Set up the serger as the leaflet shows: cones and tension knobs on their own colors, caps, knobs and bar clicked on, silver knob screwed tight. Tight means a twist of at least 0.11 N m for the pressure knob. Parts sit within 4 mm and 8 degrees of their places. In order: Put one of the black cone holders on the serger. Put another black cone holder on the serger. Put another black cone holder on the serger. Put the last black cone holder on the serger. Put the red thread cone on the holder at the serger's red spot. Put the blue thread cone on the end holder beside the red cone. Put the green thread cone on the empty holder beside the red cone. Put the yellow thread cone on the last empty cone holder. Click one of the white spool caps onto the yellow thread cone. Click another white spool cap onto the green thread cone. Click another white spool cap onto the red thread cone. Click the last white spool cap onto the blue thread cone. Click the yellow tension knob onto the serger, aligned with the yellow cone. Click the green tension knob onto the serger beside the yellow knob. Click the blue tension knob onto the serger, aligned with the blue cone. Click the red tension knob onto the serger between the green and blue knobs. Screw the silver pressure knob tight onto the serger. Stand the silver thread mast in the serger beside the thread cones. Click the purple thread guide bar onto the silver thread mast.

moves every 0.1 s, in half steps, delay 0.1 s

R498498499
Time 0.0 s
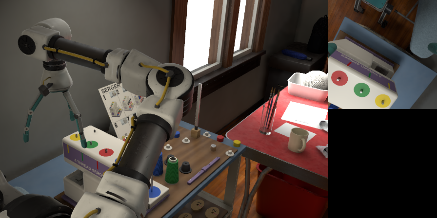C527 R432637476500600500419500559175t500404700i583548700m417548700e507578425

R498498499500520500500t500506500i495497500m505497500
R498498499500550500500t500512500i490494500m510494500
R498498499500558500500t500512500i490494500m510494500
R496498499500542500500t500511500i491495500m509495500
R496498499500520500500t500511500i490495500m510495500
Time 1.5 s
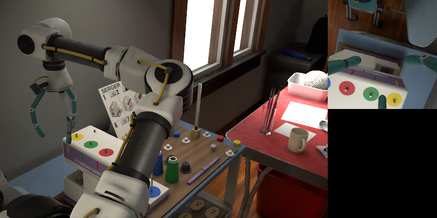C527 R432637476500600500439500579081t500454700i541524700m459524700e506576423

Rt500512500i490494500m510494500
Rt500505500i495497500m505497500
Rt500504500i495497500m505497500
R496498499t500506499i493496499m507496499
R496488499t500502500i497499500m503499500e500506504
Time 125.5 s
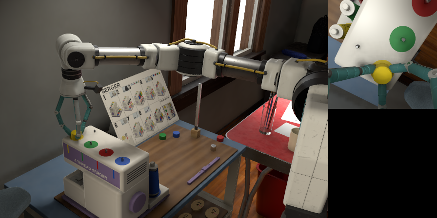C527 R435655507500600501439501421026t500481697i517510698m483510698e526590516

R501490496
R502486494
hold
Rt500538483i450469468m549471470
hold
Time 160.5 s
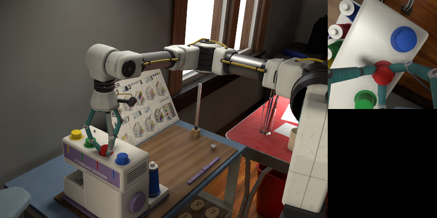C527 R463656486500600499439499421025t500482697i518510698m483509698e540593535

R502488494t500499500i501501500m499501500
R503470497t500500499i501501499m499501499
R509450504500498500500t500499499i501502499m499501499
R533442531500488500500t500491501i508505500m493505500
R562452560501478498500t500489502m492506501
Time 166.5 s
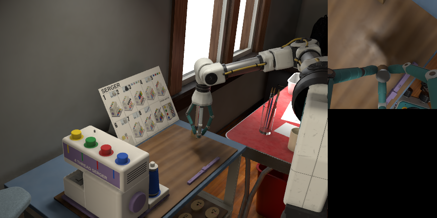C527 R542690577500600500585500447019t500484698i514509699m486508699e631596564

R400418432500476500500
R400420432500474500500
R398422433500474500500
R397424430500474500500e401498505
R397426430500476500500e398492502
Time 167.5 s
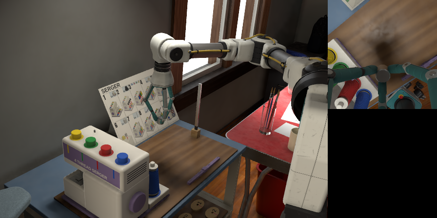C527 R500661550500600501598500479019t500484698i514509699m486508699e591595564

R390440425500474500500
R390444425500474500500e385480460
R388450425500476500500e379474451
R386454424502476501500
R384462423502476501500
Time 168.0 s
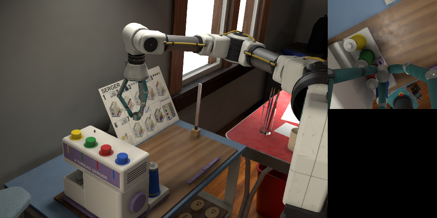C527 R478651535501600501600499496019t500484698i514509699m486508699e566591555

R383468420501474503500
R383480420501474503500
R383494420501476503500
R397504430502476501500
R423512445502476501500
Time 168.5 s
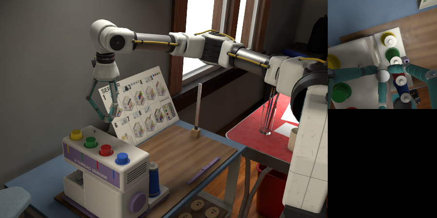C527 R454648520500600501599500513019t500484698i514509699m486508699e543588539

R453510466502478501500t500521493i471479485m527486488
R479506483t500518494i475481487m524488490
hold
hold
R501498496499500502500
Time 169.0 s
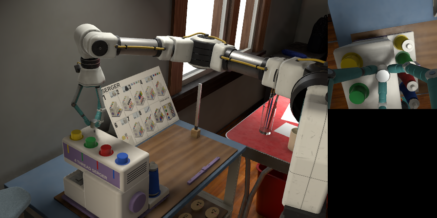C527 R448649516500600502597500523019t500484698i515508699m487509699e538589533

hold
Rt500519494i472484487m522485490
R501498496t500520493i470484485m523484489
R503506497
R504514495t500521492i469483484m525483488e500504500
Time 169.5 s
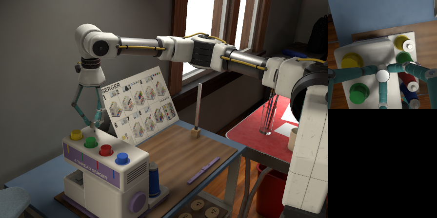C527 R448649516499600501597500523019t500484698i515507699m487509699e538589533

R503520497e500506500
R503518497t500523492i469483484m526482487
R501518496i468482484m527482487
R501514496500502500500t500524491m528482486
R501508496500516500500i467481483m529481486
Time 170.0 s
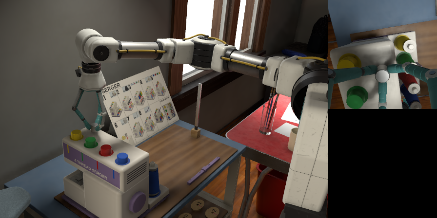C527 R448654516500600501597500522019t500484698i514507699m487508699e539590534

R501502496500536500500
R501502496500572500500t501527489i463480480m532478483
R500502496500606500500e495504496
R500502496499630502500m531478483
R500502496501642503500
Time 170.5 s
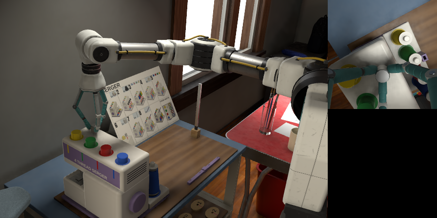C527 R448654516500600501596500473019t500484698i514507699m487508698e538591533

R500502496501644503500
R500502496499646502500e497508497
R500502496499646502500
R500502496499648502500
R500502496499646502500e496504499
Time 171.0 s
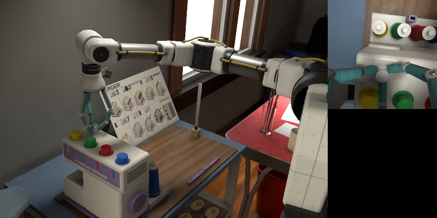C527 R448654516500600501529501404019t500484698i514507698m487508698e538592533

R501502498499646502500
R501502498499646502500
R501500498499648502500t501527490i463481481m531477484
R501502498500648500500
R501502498500648500500e498510495
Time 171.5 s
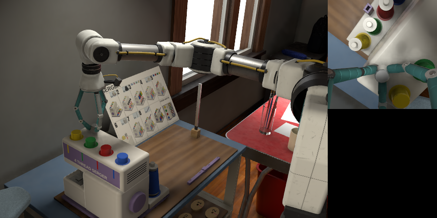C527 R448654516500600501435500424019t500484698i514507698m486508698e538594533

R501502498500646500500
R501502498501646503500
R503502499501646503500e500508500
R503500499501648503500
R503500499499648502500
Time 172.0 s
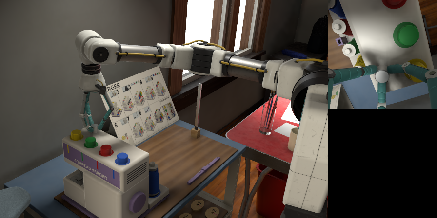C527 R448654516500600501401499514019t500484698i513508698m486507699e538595533

R503500497499648502500
R503500497499646502500e499514497
R503500497499646502500
R503500497499646502500e499512497
R503500497499648502500
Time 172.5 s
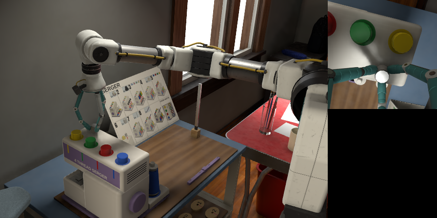C527 R448654516499600501459499591019t500484698i513508698m485507699e538598532

R503500497500646500500e498512495
R504500495500646500500
R504500495502646501500
R502500494501640503500e497510497
R502500494501602503500
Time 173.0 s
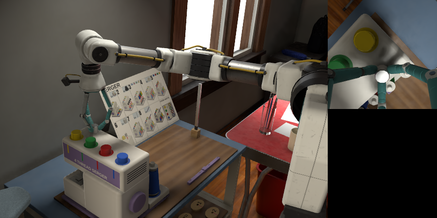C527 R448654516500600501555499583019t500484698i513508698m486507699e537600531

R502500494500558500500
Ri465478481m533479483
hold
R502500494500502500500i467476481m534481483
hold
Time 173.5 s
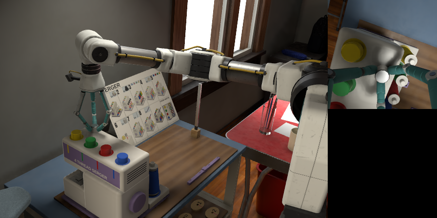C527 R448654516500600501575499566019t500484698i512509698m485506699e537600531

hold
R502500494500496500500t500514495i482487492m518490493
R501500496500488500500t500501500i499500500m500500501
R501500496500472500500t500499500i501501500m499500500
R501500496500452500500t500498500i501501500m499501500
R501500496501420498500t500498500i501500500m499501500
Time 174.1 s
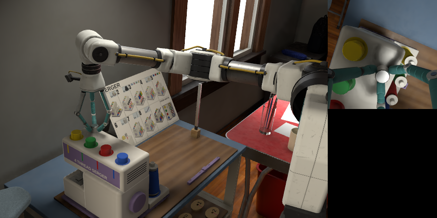C527 R448654516500600501566499575024t500482698i514512699m483507699e537600531

R501498496501392498500t500498500i502500500m498501500
R501498496501372498500t500498500m498501500
R501498496501362498500t500499500e503486503
R501498496501360498500i502501500m499502500
R501496498501358498500t500499500i503500500m499503500
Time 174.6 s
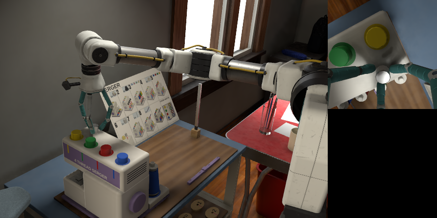C527 R448654516500600502489498599028t500479698i516512699m481508699e538598532

R501496496501358498500t500498501
R503496499499358497500i502500500m499502500e503488503
R503498497499360497500
R501498498499360497500t500499500
R501498496501358498500i501500500
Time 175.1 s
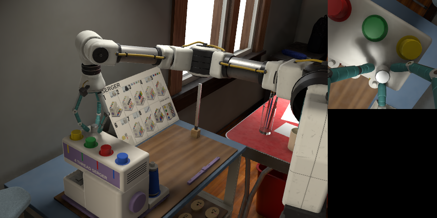C527 R448654516500600501411500546033t500477699i519512699m480511699e538596533

R501498496501358498500e501486503
R501496496501358498500
R501496498501358498500
R501496496499358497500
R501498496499358497500
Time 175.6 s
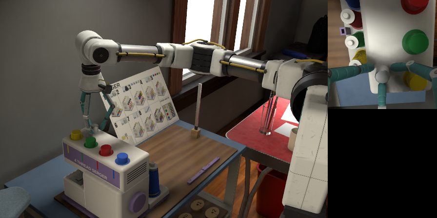C527 R448654516500600502413501451034t500477699i520512699m479511699e538594533

R501498496499360497500e501494498
R501498496501360498500
R501498496501360498500
R501498496501358498500
R501498496501358498500e500494500
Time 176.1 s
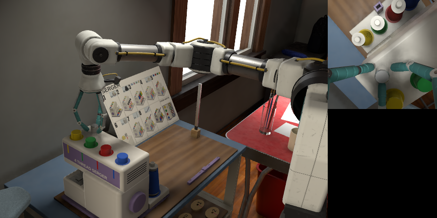C527 R448654516500600501491501400034t500477699i520512699m479511699e538593533

R501496496500358500500
R501496498500358500500
R501496498501358498500
R501498496501358498500e498490499
R501498496501358498500
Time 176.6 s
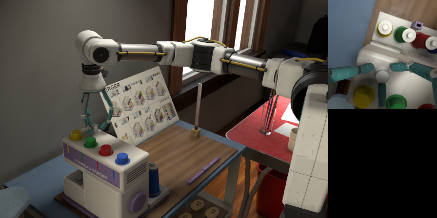C527 R448654516500600501578501438034t500477699i520512699m479511699e538592533

R501498496501358498500
R503498497501366498500
R501496496500402500500
R501496496
R501496498500478500500
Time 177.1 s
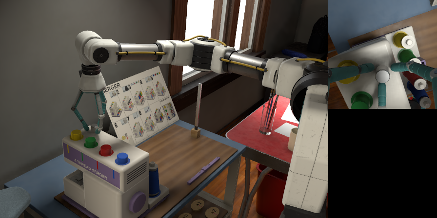C527 R448654516500600501599500513034t500477699i520512699m479511699e539591534

hold
hold
R501498496
R501498496500502500500t500505500i496498500m505498500
R501498496500506500500t500510500i491495500m509496500
R501498496500514500500t500506499i492495498m509496498
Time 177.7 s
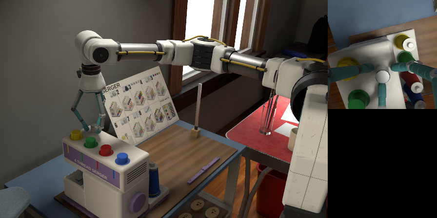C527 R448654516500600501599500515029t500479699i518511699m482510699e538591533

R501498496500524500500t500501500i500500501m501500500
R501498496500550500500t500509497i489494496m511493496e501500498
R501496496501584503500t500521493i475487490m524485490
R501496496501616503500t500530487i462479480m536478481
R503496497501634503500e500502500
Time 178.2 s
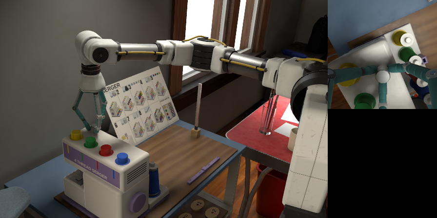C527 R448654516500600501599500483020t500484699i515508699m487509699e538591533

R503496497499640502500t500528488
R503494497499642502500t500527489i462481481m534478482
R503494497499644502500
R504492495499644502500e497506497
R504492495501644503500e497504497
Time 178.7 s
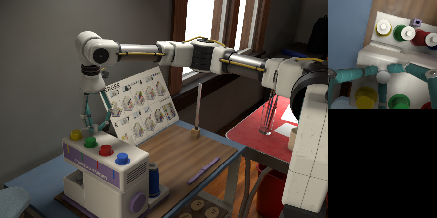C527 R448655516500600501542501409018t500485698i515508699m487508698e539593534

R504492495501644503500e496498499
R502492494502644501500
R502492494499644502500
R502492494499644502500
R502492494499644502500
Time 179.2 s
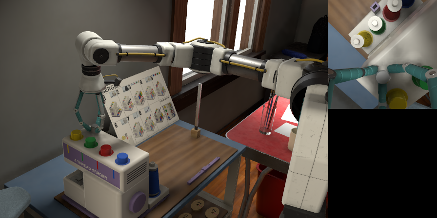C527 R448655516500600501446501416018t500485698i514508699m487508698e539594534

R502492494501644503500e495502496
R500492494501644503500
R500492494501644503500i462482481
R500492496499644502500
R500492496499644502500
